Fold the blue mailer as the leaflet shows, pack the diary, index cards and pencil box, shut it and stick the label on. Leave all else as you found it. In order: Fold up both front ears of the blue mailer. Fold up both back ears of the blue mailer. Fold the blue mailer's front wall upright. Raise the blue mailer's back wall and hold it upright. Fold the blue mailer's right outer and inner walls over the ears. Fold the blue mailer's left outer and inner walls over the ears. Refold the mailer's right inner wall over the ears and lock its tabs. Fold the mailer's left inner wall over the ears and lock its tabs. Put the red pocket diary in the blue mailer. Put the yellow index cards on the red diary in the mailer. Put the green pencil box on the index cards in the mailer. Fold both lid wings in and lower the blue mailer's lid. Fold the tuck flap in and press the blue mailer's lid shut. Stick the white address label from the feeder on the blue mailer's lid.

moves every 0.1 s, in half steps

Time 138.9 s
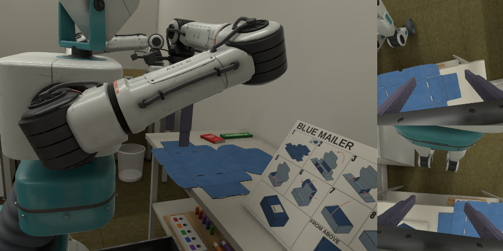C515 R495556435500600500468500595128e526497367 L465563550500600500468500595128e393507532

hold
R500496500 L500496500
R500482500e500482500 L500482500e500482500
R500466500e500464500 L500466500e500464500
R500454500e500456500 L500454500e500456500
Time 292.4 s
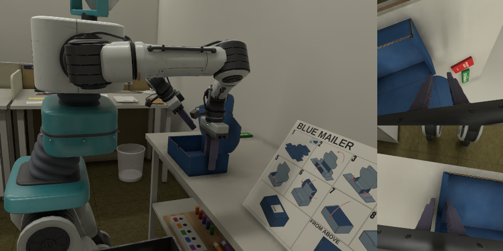C515 R525601493500600500460500592026e524504424 L509580553560573533472481594036e423503584

L500500500
R500502500500502500500
hold
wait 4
R498498499 L500498500
hold
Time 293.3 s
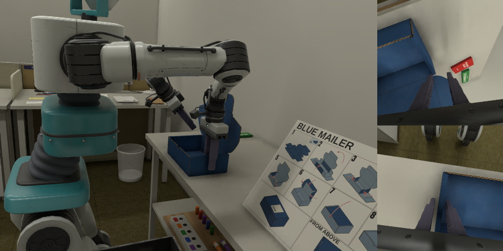C515 R525602493500600500461500592026e524504424 L509580553560573533471481594036e423503584

hold
hold
R500468500 L500502517500512510540
R500434500 L500504532501526520540
R500410500500508500500 L501502537501530523540
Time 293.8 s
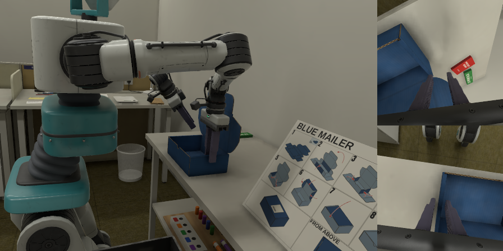C515 R525594493500600500461500592026e524499422 L509580556557578527482479596036e419501585

R501402498498516499500 L501504537501530523540
R501396498498526496500 L502506536501532523540
R501396498496534495500e482434497 L502510536501532523522e487496501
R503396500496536495500 L502512536502530521500e497500500
R507398497496534495500 L499514536502530521500
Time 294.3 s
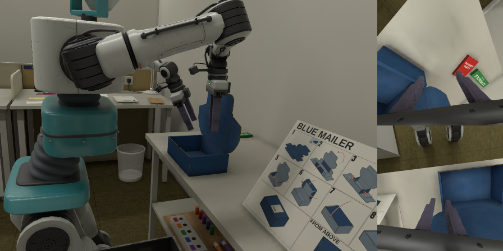C515 R526563492504600498489503599026e520483420 L509583568543589512518479596083e414498586

R532416486497534493500 L499516533501532523500
R562440475497536493500 L499520533503532524500
R585468467496536495500 L500524532503532524500
R595490462496536495540 L498524530502530521500
R599500460497534493540 L497526532502530521500
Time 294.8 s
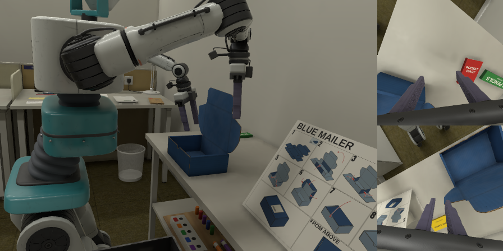C515 R546551484508599493524505597026e519478417 L509589577525597503549485586083e420498584

R600502458497534493540 L497526532504532522500
R600502458496536492540 L498526530503532524500
R598504459497536490540 L498528530501530523500
R590520463499534492538 L498528530502530521500
R579540468499534492500 L496526527503528520500
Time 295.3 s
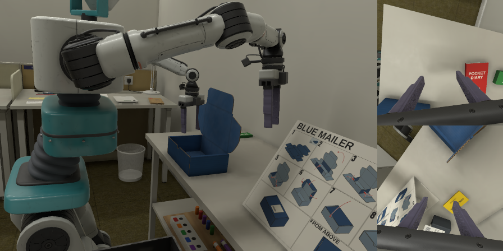C515 R572554473511599487555505583066e521484420 L508596585504600499574498567083e434503580

R548570480496534492500 L498516516502518511500
R519594494496534492500
R504604498497536490500 L499500502502500501500
R500604500499534492500e501544523
R500600500499532494500e497550525
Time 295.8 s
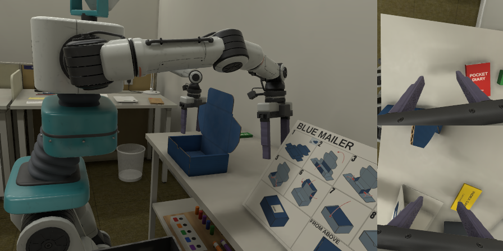C515 R577581471512597480580502560089e522498426 L508598587500600500577500563083e437505578

R500592500499530494500
R498578499499526494500
R498562499499520494500
R500534500500512497500
hold
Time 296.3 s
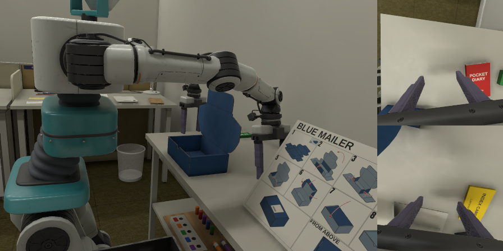C515 R577597471511597477590500544089e521510432 L508598587500600500577500563083e437505578

hold
hold
B501500500
B509500499
B524500497
R504504501 B539500496
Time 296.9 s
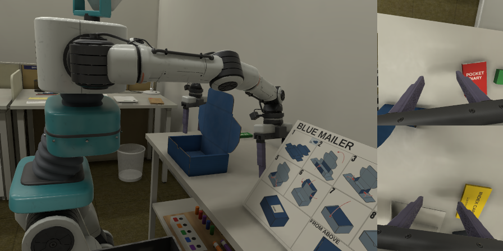C515 R580596472511597478590499544089e525510434 L512597588500600500578499563083e442505580

B548500496
B549500496
B542500496
B529500497
B512500499
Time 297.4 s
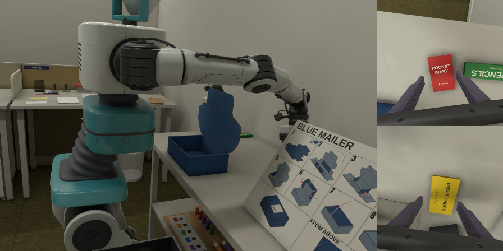C515 R603597479510597477591500542089e546511442 L536598596500600500579500562083e466505589

hold
hold
hold
hold
hold
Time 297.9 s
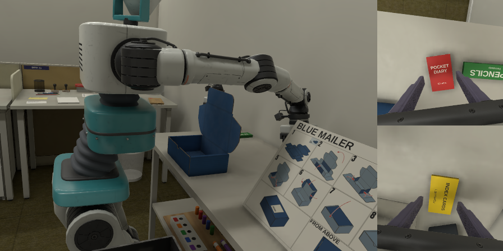C515 R603597479511597477591500542089e546510442 L536598596500600500579500562083e465505589

hold
L500522503
L502544504
L502548504
L502536501
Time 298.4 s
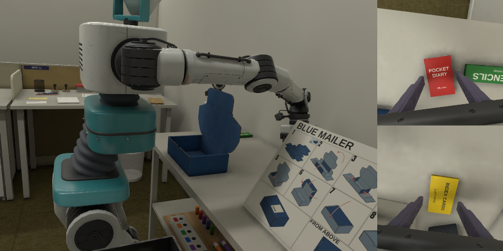C515 R603597479511597477591500542089e546510442 L536605597500600500579500562083e467509588

L500520500
hold
L500500500
L500500500500500500495
L500500500
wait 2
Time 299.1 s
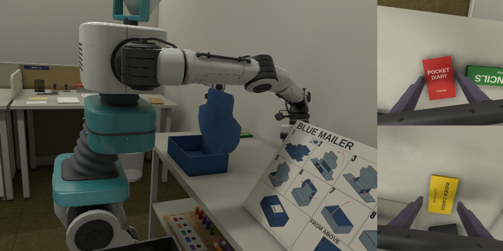C515 R603597479511597477591500542089e546510442 L536608597500600500579500562082e468511588

hold
L500500500500500500495
hold
L500500500500500500495
hold
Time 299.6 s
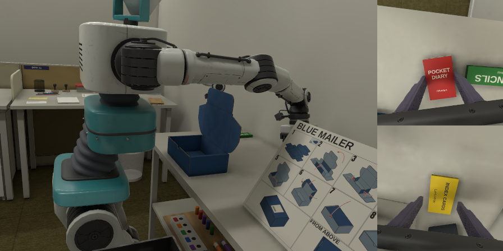C515 R603597479511597477591500542089e546510442 L536608597500600500579500562070e468511588

L500500500500500500495
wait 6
L497500500
hold
hold
hold
L494468498500494500500
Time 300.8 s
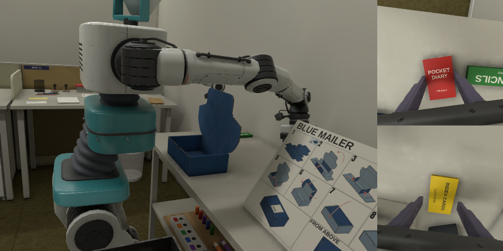C515 R603597479511597477591500542089e546510442 L536607597500600500578500562070e467511588

L483438493500488500500e470460515
L457432482500480500500e445450525
L427446468500472500500e425452530
L412456462500470500500
L404464459499470502500
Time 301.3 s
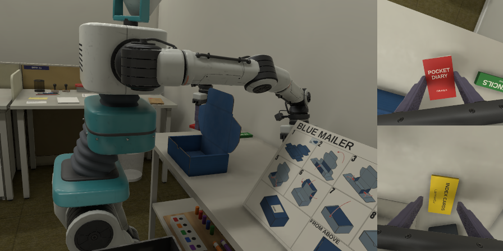C515 R603597479511597477591500542089e546511442 L522592591501600501564498577070e450499595

L404468459498468503500
L404468459496468502500
L404468459499468502500
L404468459499468502500
L411468452499470502500
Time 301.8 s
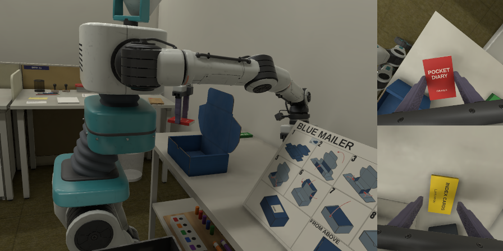C515 R603597479511597477591500542089e546511442 L493582578501600501535499594070e424500599

L425472440498470503500
L468482421498468503500
L511492405499468502500
L533498398499470502500
L541500397499468502500
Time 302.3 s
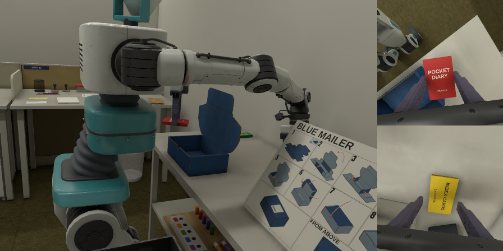C515 R603597479511597477591500542089e546511442 L491579554500600501506499600070e429498598

L543500398497468500500e620466479
L544500399498470499500e617468470
L544500399498468499500e614474460
L544500399498468499500e611484451
L550506413498470499500e599492447
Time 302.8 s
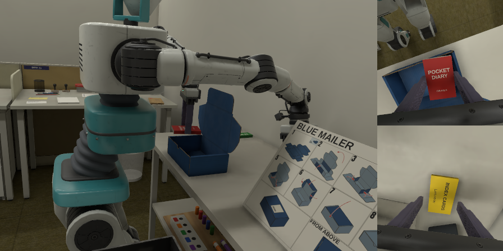C515 R603597479511597477591500542089e546511442 L503579527500600502477498597070e462490588

L555514429496472499500e582502450
L555522463497476498500
L551526494498482499500
L530518506498490499500
L511506505
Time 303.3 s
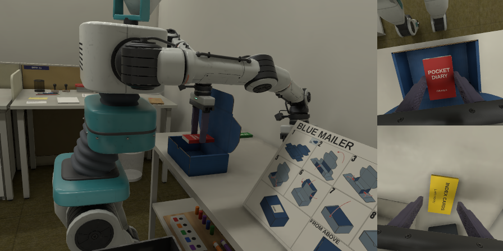C515 R603597479511597477591500542089e546510442 L514584521500600500461500592070e476493580

L502500501
hold
R500504500 L500504500
R503524502 L503524500
R507542505498498499500 L504548498500498500500
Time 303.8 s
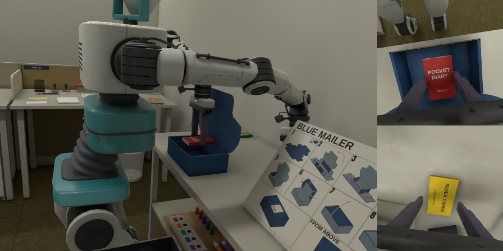C515 R603600479511597477591500542089e545512443 L515588520500600500461500592070e476494580

R504546505 L503562500
R502538501 L500564500e515530493
R500522500 L500558497e514526490
L498550499
L502540501
